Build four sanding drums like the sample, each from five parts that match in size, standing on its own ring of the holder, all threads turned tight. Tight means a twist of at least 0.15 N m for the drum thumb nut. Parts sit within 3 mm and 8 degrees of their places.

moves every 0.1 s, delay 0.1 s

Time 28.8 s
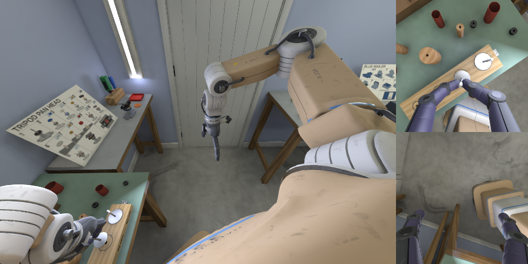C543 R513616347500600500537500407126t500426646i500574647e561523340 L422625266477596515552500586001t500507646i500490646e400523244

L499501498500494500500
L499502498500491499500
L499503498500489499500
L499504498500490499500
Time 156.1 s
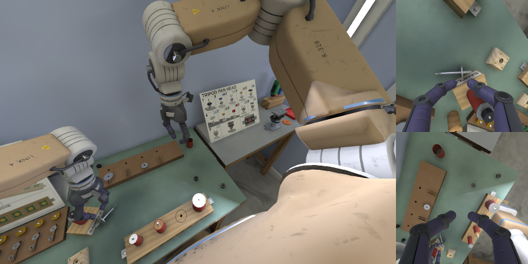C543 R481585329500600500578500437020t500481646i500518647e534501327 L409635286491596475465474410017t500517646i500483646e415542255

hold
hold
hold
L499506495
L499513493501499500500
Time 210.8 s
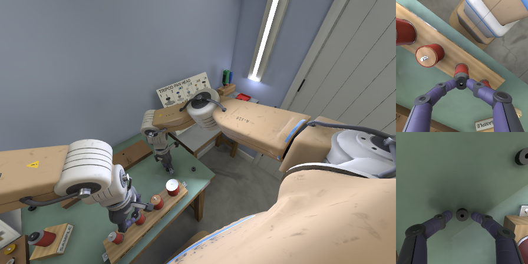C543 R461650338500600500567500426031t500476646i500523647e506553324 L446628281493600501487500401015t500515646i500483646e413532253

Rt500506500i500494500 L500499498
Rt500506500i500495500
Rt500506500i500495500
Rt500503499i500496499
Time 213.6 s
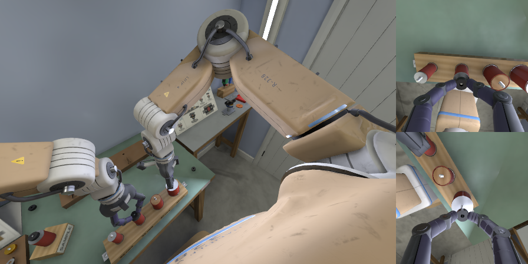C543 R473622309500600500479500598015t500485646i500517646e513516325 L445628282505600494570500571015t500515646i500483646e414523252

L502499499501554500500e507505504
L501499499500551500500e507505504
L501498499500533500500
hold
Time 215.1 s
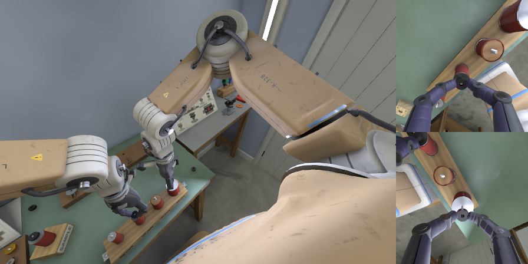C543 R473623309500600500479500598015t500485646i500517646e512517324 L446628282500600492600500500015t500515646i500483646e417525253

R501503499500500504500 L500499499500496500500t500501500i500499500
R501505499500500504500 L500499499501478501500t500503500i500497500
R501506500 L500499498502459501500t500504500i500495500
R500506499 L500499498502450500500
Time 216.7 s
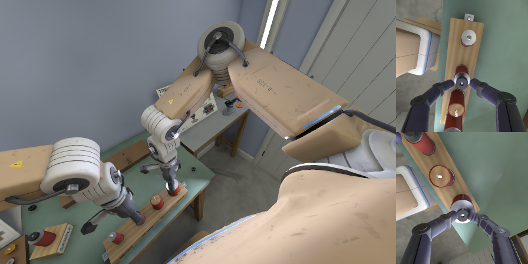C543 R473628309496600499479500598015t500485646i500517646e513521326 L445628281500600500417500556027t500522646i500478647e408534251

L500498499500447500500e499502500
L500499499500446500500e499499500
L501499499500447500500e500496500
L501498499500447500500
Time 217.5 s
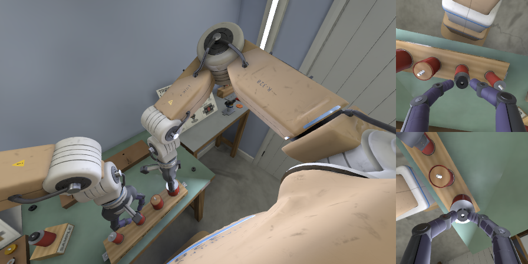C543 R473628309496600499479500598015t500485646i500517646e513521326 L445628282499600500448500415027t500522646i500478647e409535252

L501498499500451500500
L501499498500468500500
L500499498
hold
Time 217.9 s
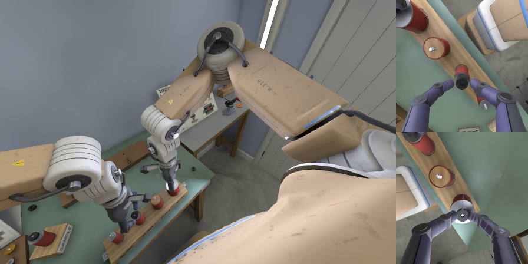C543 R473628309496600499479500598015t500485646i500517646e513521326 L446628282500600499513499401027t500522646i500478647e408536251

hold
Lt500494500i500505500
hold
Lt500494500i500505500
Lt500494500i500505500
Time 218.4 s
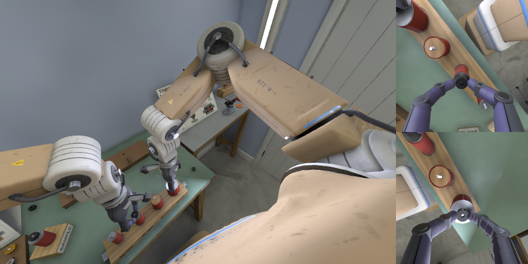C543 R473628309496600499479500598015t500485646i500517646e513521326 L446628282500600499514499401020t500518646i500481647e408536251

Lt500498499i500503499
Lt500495498i500508497
Lt500492496i500513495
Lt500491496i500513495
R501498499500504500500 Lt500490496i500513495
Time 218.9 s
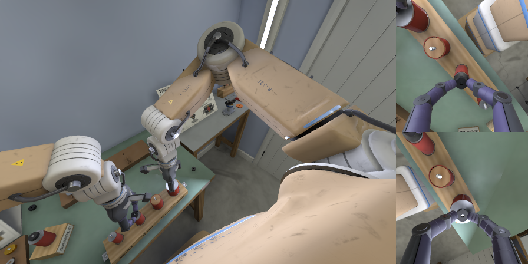C543 R473628309496600499479500598015t500485646i500517646e513521326 L445628282500600499513499401016t500516646i500483647e408536251

R501499499500523500500
R500499499500543500500 L501499499500503500500t500491497i500514495
R500499498500551500500 L501499499500522500500e503493501
R500499499500552500500 L500498499500542500500
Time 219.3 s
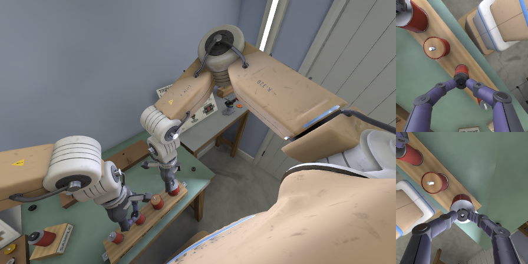C543 R473628309496600501512500599015t500485646i500517646e513522327 L446628282500600499512499401015t500515646i500483646e408536252

R500499499500553500500 L500499499500551500500
R500499499501553500500 L501499499500552500500
R500499499501553500500 L501499499500552500500e504488500
R500499499501553500500 L501499499500552500500
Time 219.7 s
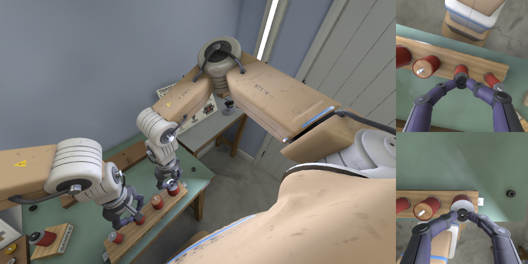C543 R473629309497600503580500561015t500485646i500516646e513527328 L446628282499600500445499417015t500515646i500484646e410532252

R501499500500553500500e498507500 L501498499500552500500
R501499500500553500500 L501499499500552500500
R501499500500553500500 L501499499500553500500e506489500
R501499500501552500500 L501499499499552500500
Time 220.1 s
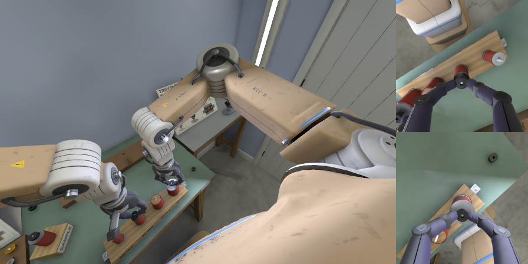C543 R473628309500600504600500494015t500485646i500516646e512530328 L446628282499600501404500472015t500516646i500484646e412527252

R501499500501554500500e498503499 L501499499499552500500
R501499500500554500500 L500498498500553500500
R502499500500552500500e501505502 L500499498500552500500e501497500
R502499499500552500500e501499501 L501499499500552500500e497502500
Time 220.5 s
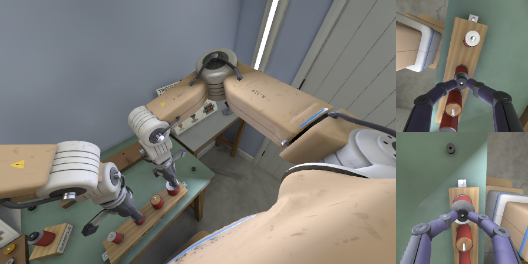C543 R473628309504600503557500418015t500485646i500517646e512532329 L446627282500600500418500557015t500516646i500484646e415522252

R502499499500553500500 L501499499500552500500
R502499499500554500500e503504503 L500499498500553500500e500500500
R502499499500553500500e503500502 L500499499500552500500e499501500
R502499499500553500500 L500499499500553500500e497504500
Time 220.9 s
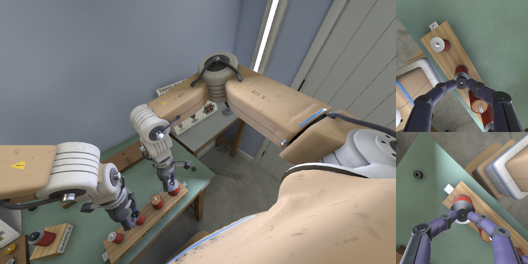C543 R473628309504600499481500402015t500485646i500517646e513534329 L446628281500600500483500598015t500516646i500484646e415522252

R502499499500553500500 L500499498500553500500
R501499499500554500500e505502504 L500499499500553500500e499502500
R501499499500553500500 L500499499500552500500
R501499498500553500500e506505504 L500499499500552500500e498502500
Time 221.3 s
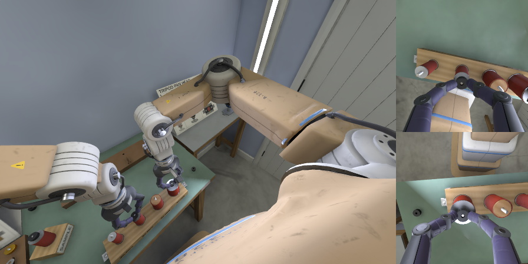C543 R473628309502600496416500446015t500485646i500517646e515535331 L445628281500600500559500581015t500516646i500484646e415522252

R501499498500553500500e505501504 L500499499500552500500
R501499498500549500500e504499502 L500499499500552500500e499501500
R501499499500531500500 L500499499501553500500e498504500
R501499499500510500500 L500499499500548500500e498503500
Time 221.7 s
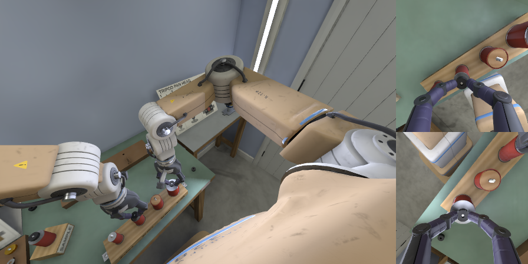C543 R473628309499600496402500522015t500485646i500517646e517536333 L445628282500600499599500514015t500516646i500484646e415522252

L500499499500530500500
L500499499500510500500t500490496i500512496
hold
hold
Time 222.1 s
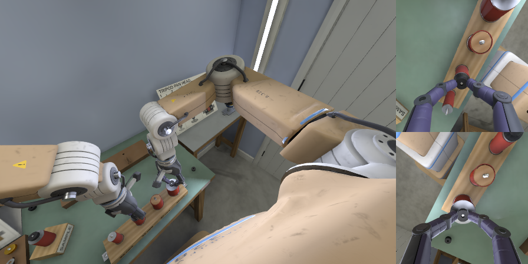C543 R473628309498600496405500531015t500485646i500517646e518536333 L446628282500600499595499469015t500516646i500484646e415523252

Rt500506498i500490497 Lt500493497i500509497
R500499499500496500500t500502499i500496499 L500499499500496500500t500498499i500503499
R500499499500477500500t500499500i500501500 L500499499500478500500t500501500i500499500
R500498499501457500500t500497500i500503500 L500499499500459500500t500503500i500497500
R499498499501449500500t500496500i500504500 L500499498500451500500t500505500i500495500
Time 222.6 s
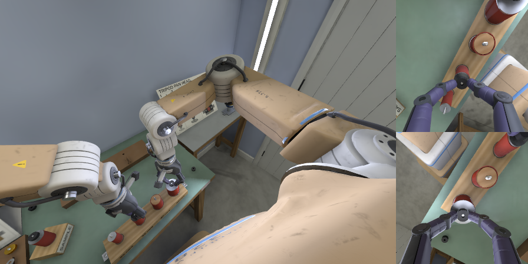C543 R473628309499600495401500516017t500484646i500518647e517535333 L445628282500600499599500483017t500517646i500483647e414523252

R499498498501446500500e490489492 L500499498501449501500
R500498498501445500500 L501499498501447501500i500498500
R500498498501445501500t500497500i500499500 L501499498500448500500t500502500
R500499498501445501500i500499500e493489492 L500499499500448500500t500501500
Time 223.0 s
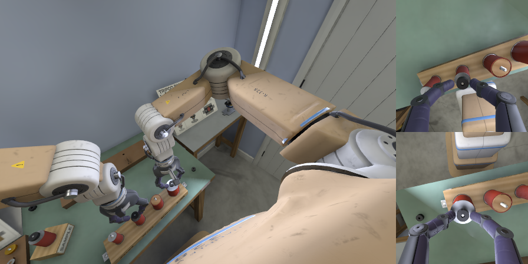C543 R473629309502600497419500441025t500481646i500522647e514531330 L445628282500600500583500555026t500522646i500479647e411529252

R499498499501446501500 L500499499500448500500
R500498499500447501500 L501499498500448500500
R501498498500446501500i500501500 L501498499500448500500
R501498498500445501500e496488493 L501499499500448500500e500503501
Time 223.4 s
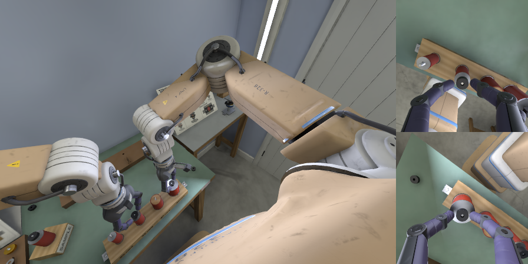C543 R473628309501600500488500401026t500478646i500521647e512526327 L445628281501600500519500598027t500522646i500479647e408533251

R501498498500445501500 L501499499500448501500e501497501
R501498499500446501500 L501499498500448500500
R501498499500446500500 L500499498500448500500e500501500
R500498499500445500500e499499499 L500499499500447500500e501498500
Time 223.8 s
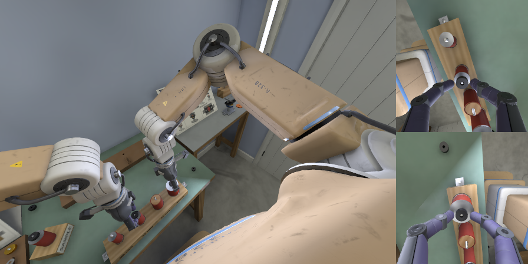C543 R473628309500600500565500424027t500478646i500522647e511521325 L446628281500600500444500583027t500522646i500479647e408535251

R500498499500447500500 L501498499500449500500e503497501
R501499499500446500500e500503501 L501499499500448500500
R501498499500446500500 L500499499500448500500e500500500
R500499499500445500500e501503502 L500499499500448500500
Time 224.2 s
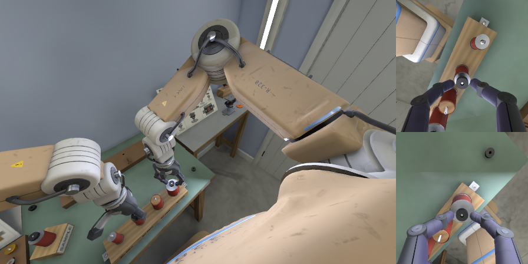C543 R473628309500600500600500495027t500478646i500522647e510520324 L446628281500600500402500519027t500522646i500479647e409535251

R500498498500446500500 L500498499500449500500e500500500
R501499498500447500500e501501501 L500499499500448500500e500500501
R501498499500446500500 L501499498500448500500e500498500
R500499499499445500500e501502502 L501499499501448500500e500499500
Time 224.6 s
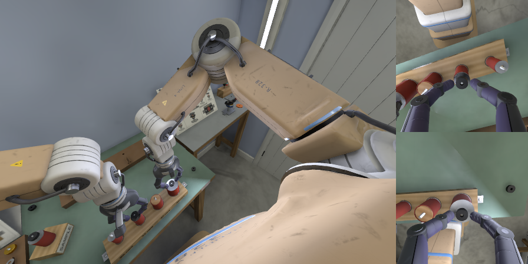C543 R473627309500600500578500563027t500478646i500522647e511520324 L445628282500600500412500452027t500522646i500479647e409534251

R500499499500445500500e501502502 L500498499501448500500
R501499499500445500500 L500498499500447500500e499502500
R500498499500450500500 L500499499500452500500
R500498499500468500500 L501499498500469500500e499502500
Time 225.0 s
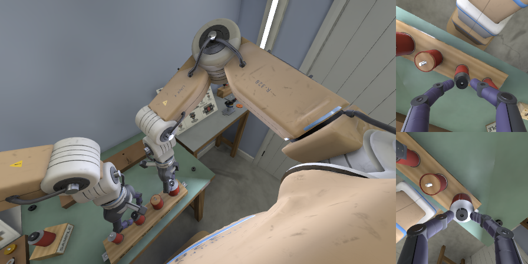C543 R473628309500600500498500600027t500478646i500522647e510519324 L445628282500600500481500402027t500522646i500479647e409535251

R501499499500489500500
R501499499500498500500 L500499499
L500499499500500500500
hold
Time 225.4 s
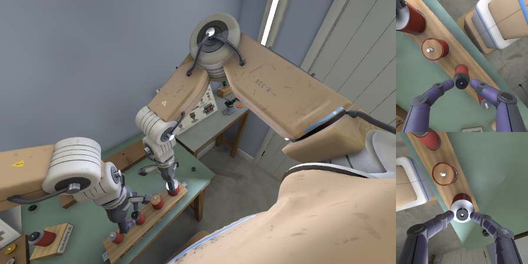C543 R473628309500600500469500595027t500478646i500522647e510518323 L446628282500600500508500400027t500522646i500479647e409535252

Rt500505500i500495500 Lt500494500i500505500
hold
Ri500495500 Lt500494500i500505500
Rt500505500i500495500 Lt500494500i500505500
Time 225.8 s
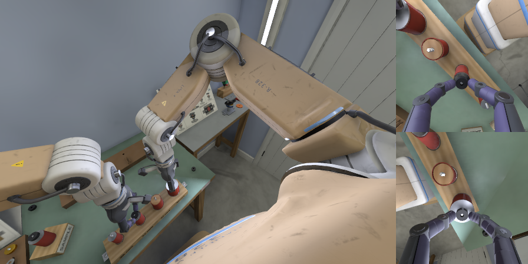C543 R473628309500600500469500595020t500482646i500518647e510518322 L445628281500600500508500400019t500518646i500482647e408535251

Rt500502499i500497499 Lt500497499i500504499
Rt500505498i500493497 Lt500494497i500509496
Rt500507497i500488495 Lt500492496i500514494
Rt500509497i500487495 Lt500491496
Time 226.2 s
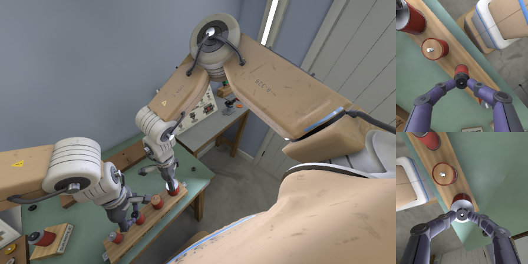C543 R473628309500600500469500595018t500483646i500517646e510518323 L445628281500600500508500400016t500516646i500483647e408535251

R501499499500504500500 L501498499500504500500t500491496
R501498499500523500500 L501498499500522500500
R501498499500543500500 L500499499500541500500t500491497
R501499499500552500500 L501499499500549500500e505489501
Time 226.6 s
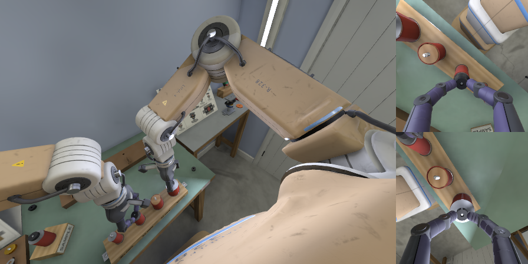C543 R473628309500600499484501599016t500484646i500516646e510518323 L446628282500600500494500400015t500516646i500484646e409534252

R501499499501553500500 L501498499500551500500
R501499499501554500500 L501498499500552500500
R501499499500555500500 L501499499500552500500
R501499499500555500500 L501499499500552500500e505488500
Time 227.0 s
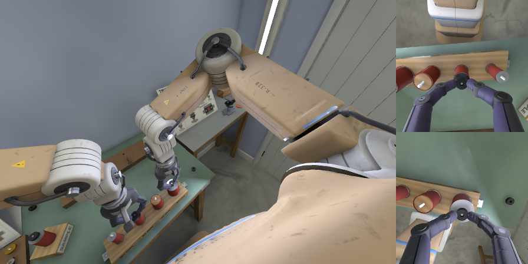C543 R473628309500600500567500574016t500483646i500516646e512523326 L446628282500600500420500439015t500516646i500484646e411530252

R501499499500555500500 L501498499500553500500
R501499498501555500500 L501498499500553500500
R501499498501554500500e500508502 L501499499500552500500
R501499499500555500500 L501499498500552500500
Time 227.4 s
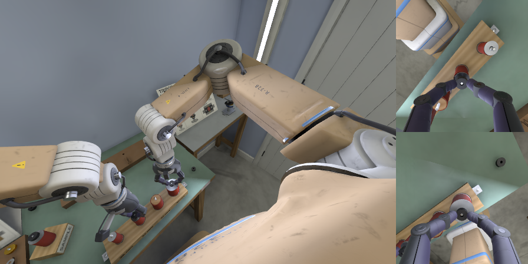C543 R473628309500600500600500500016t500483646i500516646e514528329 L446628282500600500401500515015t500516646i500484646e413525252

R501499499500554500500 L501498498500551500500e502496500
R501499498500554500500 L500499499500552500500
R501499498500554500500 L500499499500551500500e500501500
R501499498500553500500 L500498498500551500500
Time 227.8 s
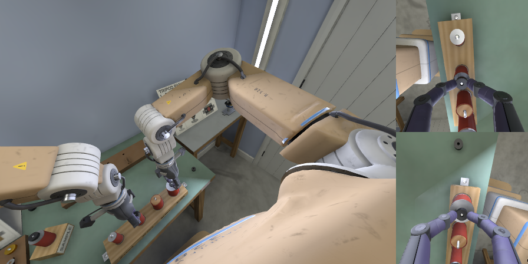C543 R473628309500600501569501427016t500483646i500516646e515532330 L446628281500600500440500580015t500516646i500484646e415523252

R501499499500554499500e500506501 L500499498500552500500e499502500
R501499499500554500500e498499499 L501499498500551500500e499505501
R500499498500555500500 L500499499500552500500e500503501
R500499498500554500500e499499499 L500499499500552500500e499500500
